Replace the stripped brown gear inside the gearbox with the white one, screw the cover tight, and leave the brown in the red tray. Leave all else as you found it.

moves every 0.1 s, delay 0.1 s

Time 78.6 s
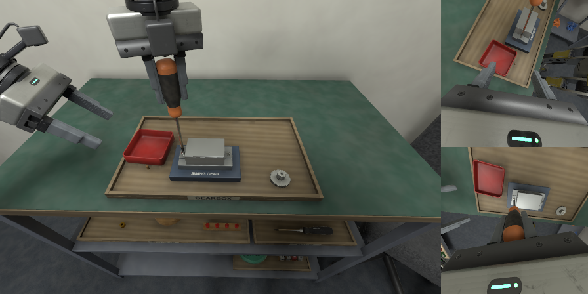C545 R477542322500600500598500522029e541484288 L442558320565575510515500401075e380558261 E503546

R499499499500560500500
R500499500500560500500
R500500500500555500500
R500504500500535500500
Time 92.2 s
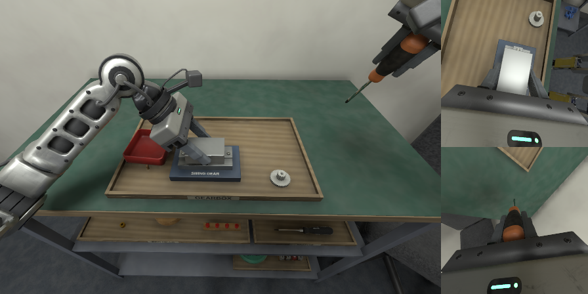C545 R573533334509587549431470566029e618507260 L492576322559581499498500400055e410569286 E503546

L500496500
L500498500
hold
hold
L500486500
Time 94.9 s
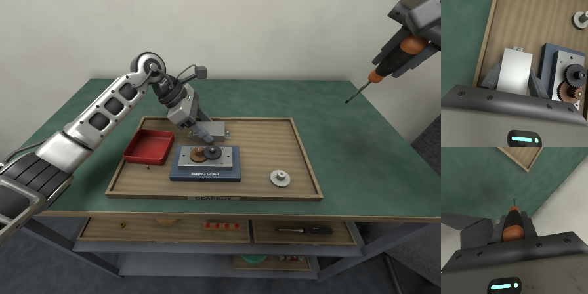C545 R573534334509587549431470566029e618507260 L492586348559581499498500400063e420565294 E503546

hold
hold
L500494500
L500482499
L500470497
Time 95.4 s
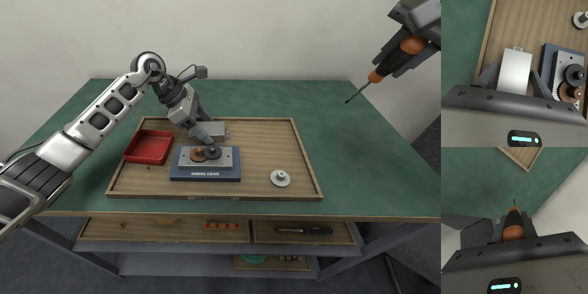C545 R573534334509587549431470566029e618507260 L492584348558581499498500400070e420564295 E503546

L500463493
L499466482
L499476466500500501500e490502495
L499485456
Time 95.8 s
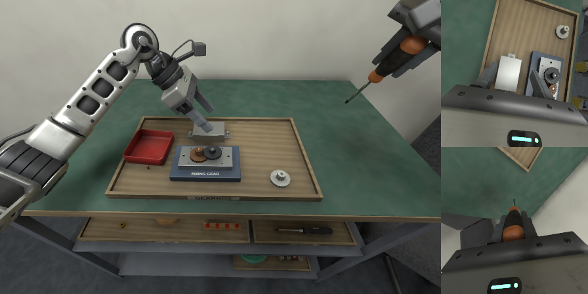C545 R573534334509587549431470566029e618507260 L492571344559581499499500400070e418560296 E503546

L500488455500500501500
L500491461
L500494472499501501500
L500497483
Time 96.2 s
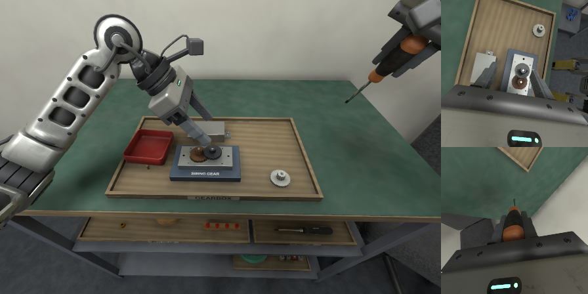C545 R573534334509587549431470566029e618507260 L492565326557582500499501400070e413563293 E503546

L500499492
L500500497
hold
hold
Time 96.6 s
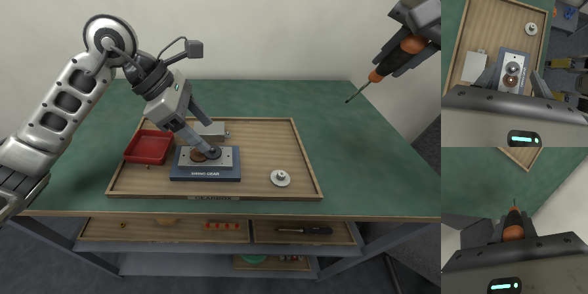C545 R573534334509587549431470566029e618507260 L492565322557582499498500400070e412563292 E503546

hold
L506508500500500500462
L511515500
L510518499
L506516499
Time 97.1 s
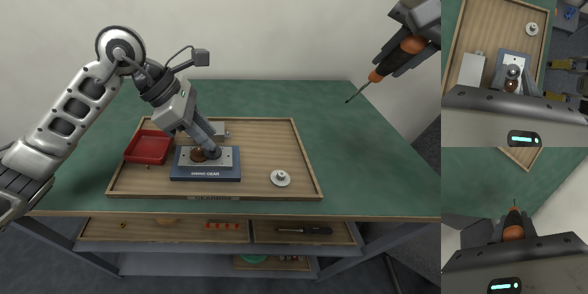C545 R573534334509587549431470566029e618507260 L495570321557582499498500400032e413565291 E503546

L502514500
L501512500
L500507500
hold
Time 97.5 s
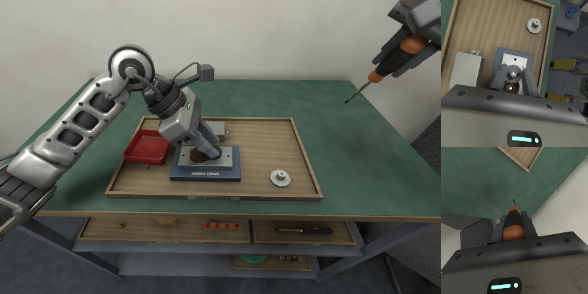C545 R573534334509587549431470566029e618507260 L496574321557582499498500400032e413567290 E503546

hold
L500500500500500499468
hold
hold
hold
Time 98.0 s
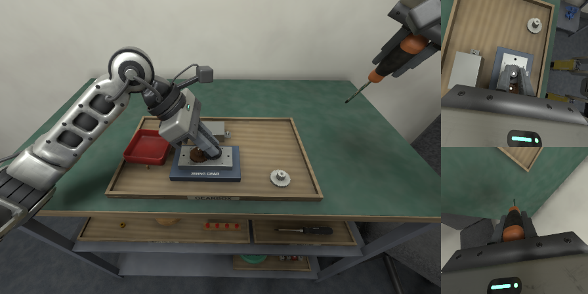C545 R573534334509587549431470566029e618507260 L496574321557582499498500400013e413568289 E503546

hold
hold
L500491500
L500482500e505494507
L500476500e507492509
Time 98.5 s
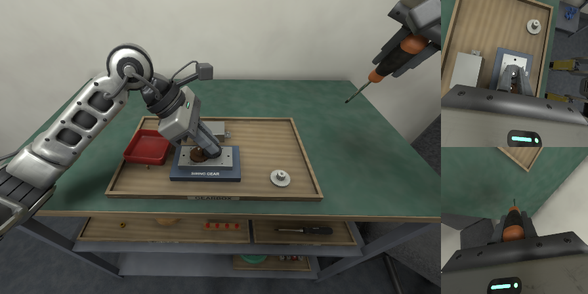C545 R573534334509587549431470566029e618507260 L496572322557582499498500400013e413567290 E503546

L503477501
L518483505
L535492509
L547498512
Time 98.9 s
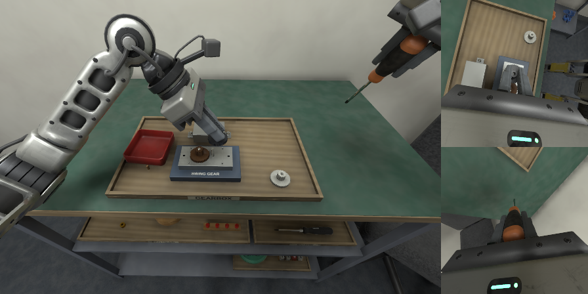C545 R573534334509587549431470566029e618507260 L503564323557582498498499400013e421562297 E503546

L551502512
L544509511
L533517508
L519527505
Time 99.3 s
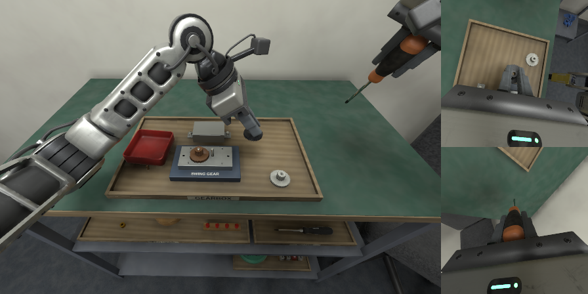C545 R573534334509587549431470566029e618507260 L521567328557582498498499400013e435560301 E503546

L509534503
L503532501e499518490
L500525500
L500517500
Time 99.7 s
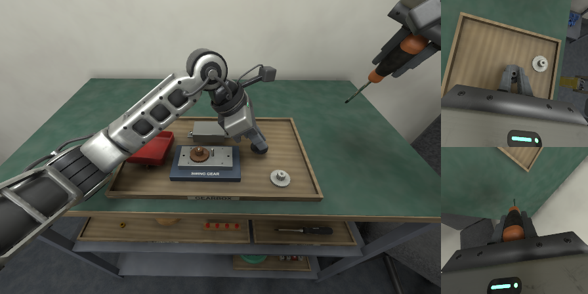C545 R573534334509587549431470566029e618507260 L524580328557582499498500400013e436567297 E503546

L499510500
L499505500
L500502500
hold
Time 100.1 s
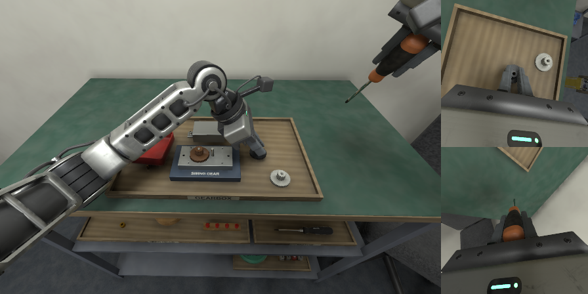C545 R573533334509587549431470566029e618507260 L524583328557582499498500400013e435568296 E503546

hold
L500500500500500500521
hold
hold
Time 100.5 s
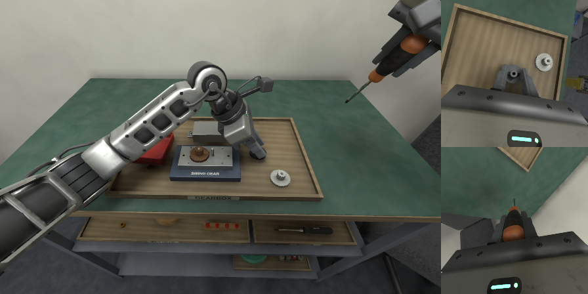C545 R573533334509587549431470566029e618507260 L524583328557582499498500400034e435568296 E503546

hold
L500497500
L500487500
L499476500
L497466499
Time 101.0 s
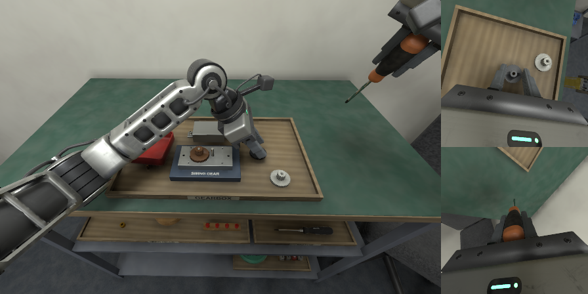C545 R573533334509587549431470566029e618507260 L524579329557582499498500400034e436565298 E503546

L492462498
L479470496
L465484493e476500496
L454495491
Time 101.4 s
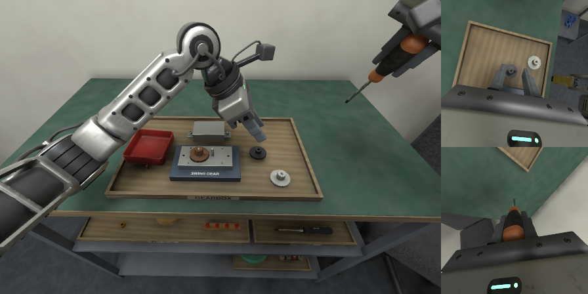C545 R573533334509587549431470566029e618507260 L519567328557582499498500400034e434561300 E503546

L450500490
L450502491
L455502491500501501500
L466502493
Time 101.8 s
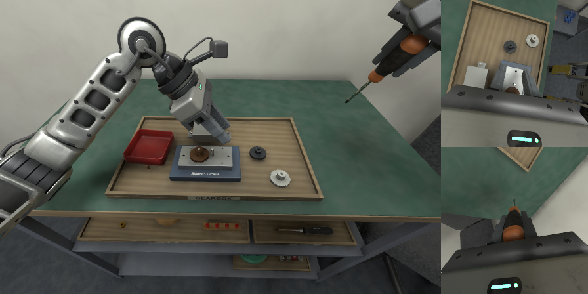C545 R573534334509587549431470566029e618507260 L499566324558582499498500400034e418563295 E503546

L477502496
L488501498
L495500499
hold
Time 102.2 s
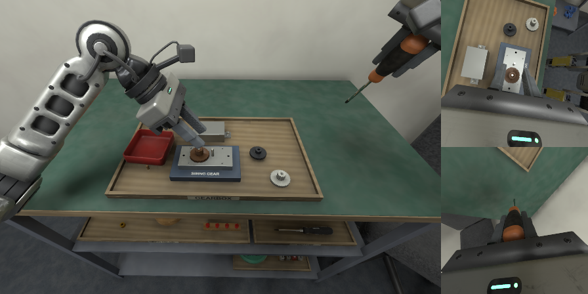C545 R573534334509587549431470566029e618507260 L489566322557582499498500400034e409563290 E503546

hold
hold
L499509500
L499518500
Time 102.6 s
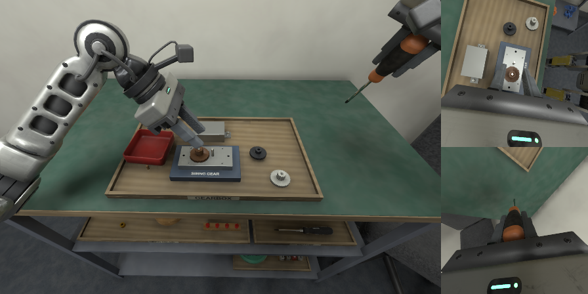C545 R573534334509587549431470566029e618507260 L488566322557582499497500400034e409563290 E503546

L499519500500499500500e499511491
L500515500
L500513500
L500512500
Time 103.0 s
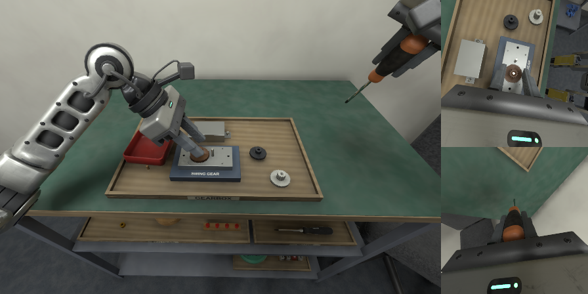C545 R573534334509587549431470566029e618507260 L488574322557582499498500400034e408568286 E503546

L500507500
hold
hold
L499500500500500500466
hold
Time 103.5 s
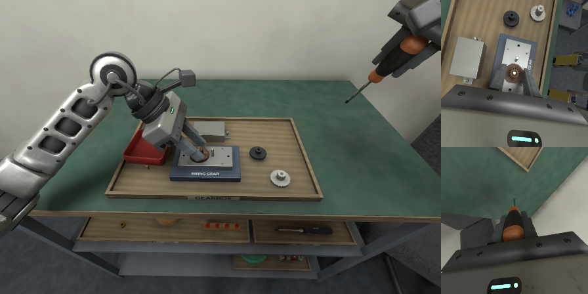C545 R573534334509587549431470566029e618507260 L488576322557582499498500400034e407568285 E503546

hold
hold
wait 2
L500491500
L500481501
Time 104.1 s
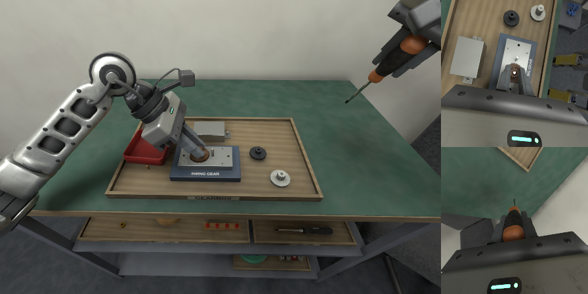C545 R573534334509587549431470566029e618507260 L488576322557582499498500400017e407568286 E503546

L500473501
L496473502500499500500
L479482508500491500500
L461492516500482500500
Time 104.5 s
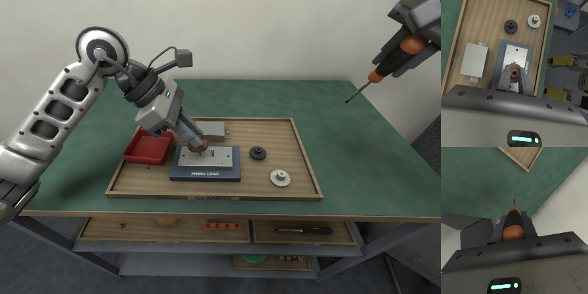C545 R573534334509587549431470566029e618507260 L486566323557582500500500400017e406563288 E503546

L448500520500476500500
L444504522500474500500e468499471
L447509520500476500500
L456513517500480500500
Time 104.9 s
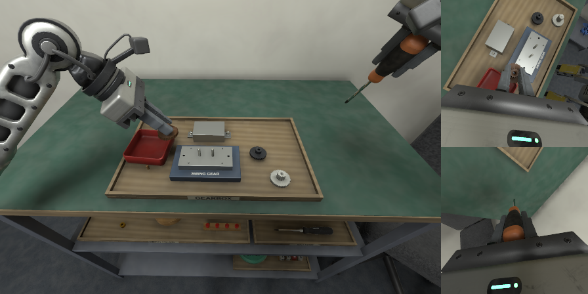C545 R573534334509587549431470566029e618507260 L465566331554582519534500406017e393562277 E503546

L473517510500488501500
L490519504
L499514501500499500500
L501506500
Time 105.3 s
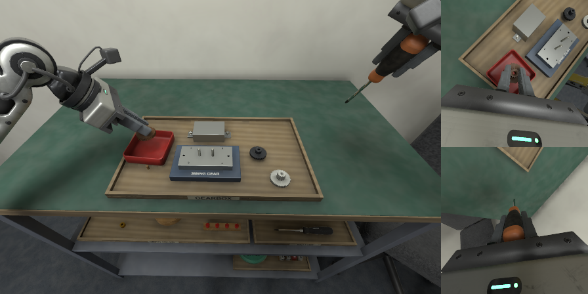C545 R573534334509587549431470566029e618507260 L455572335550582527548500412017e389563271 E503546

hold
L500501500
hold
hold
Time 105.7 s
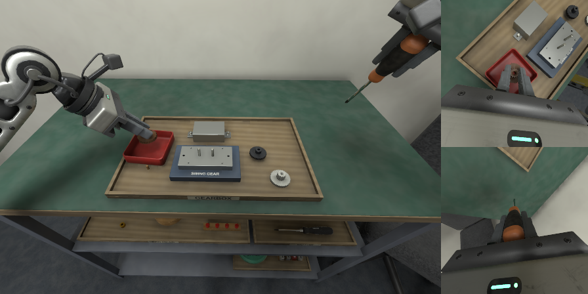C545 R573534334509587549431470566029e618507260 L455574335550582527548500412017e389563270 E503546

hold
L500509499
L500518499
L500520500
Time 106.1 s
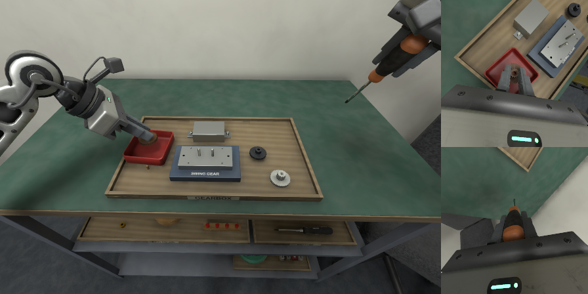C545 R573534334509587549431470566029e618507260 L455576335550582527548500412017e388564270 E503546

L500517500
L500513500500500501500
L500509500
hold
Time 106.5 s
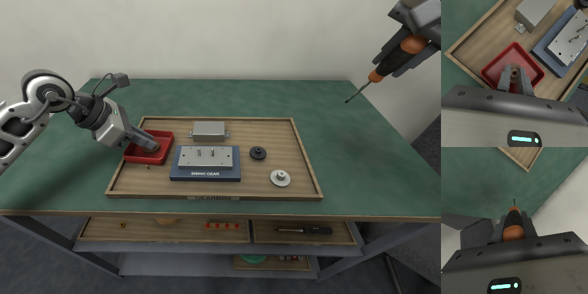C545 R573534334509587549431470566029e618507260 L455583335549583527548500412017e388566267 E503546

hold
L500500500
hold
L500500500500500500515
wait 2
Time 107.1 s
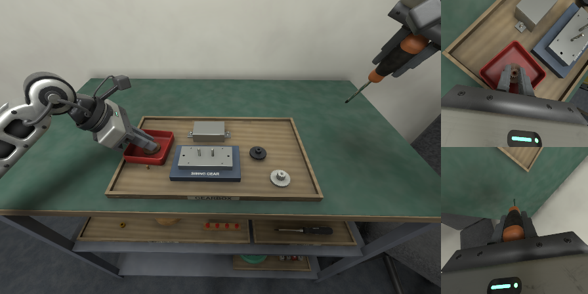C545 R573534334509587549431470566029e618507260 L455584335549583527548500412025e388566266 E503546

hold
L500498500
L500487500
L501473500
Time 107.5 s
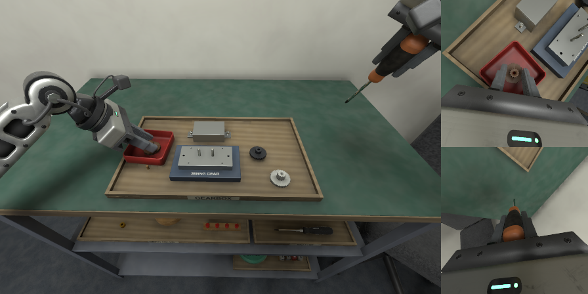C545 R573534334509587549431470566029e618507260 L455583335549583527548500412032e388566266 E503546

L502461499
L506456498
L518464495500502499500
L532477491500504499500
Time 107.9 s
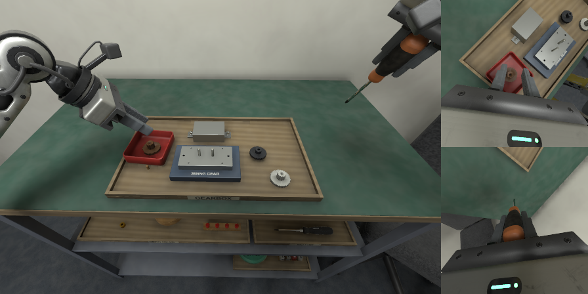C545 R573534334509587549431470566029e618507260 L457567334549583527548500412032e389561273 E503546

L544489487500504500500e525505525
L552496485501505500500
L555500484501505499500
L555501484500505499500
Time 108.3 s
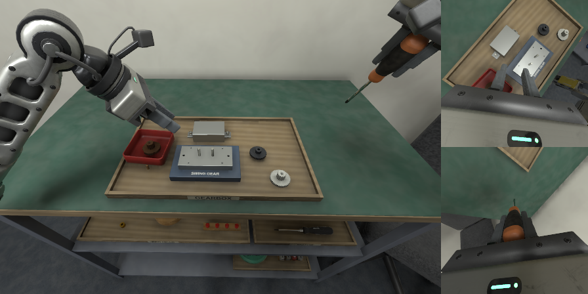C545 R573533334509587549431470566029e618507260 L479562328552582524541501409032e402563286 E503546

L555500483500505499500
L555500483500506499500
L554500484500506499500
L554501484500505499500e544503515
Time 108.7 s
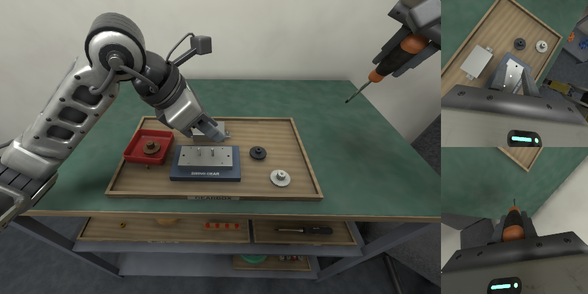C545 R573533334509587549431470566029e618507260 L500563321554582520534500406032e414563293 E503546

L554503484500505499500e544502512
L552506484501505499500e541503508
L546514486501504499500
L540521488500504499500
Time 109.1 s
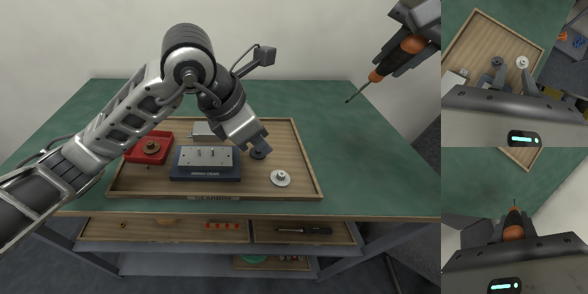C545 R573533334509587549431470566029e618507260 L522565314556581516527500404032e433564298 E503546

L529520492500503499500
L519515495500502499500
L509508497
L504504498
